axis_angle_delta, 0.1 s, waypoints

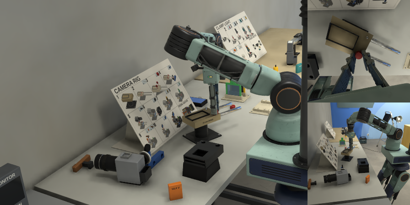R 408 -238 124, -1 0 -100, 25 -97 0, 23. Base. Camera -401 1293 870, 55 -75 -38, -83 -55 -10

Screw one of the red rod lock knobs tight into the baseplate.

position: 0.0 -0.1 0.1; rotation: -0.02 -0.01 -1.00 25.4; gripper: 0.0
base: 0.0 0.0 0.0
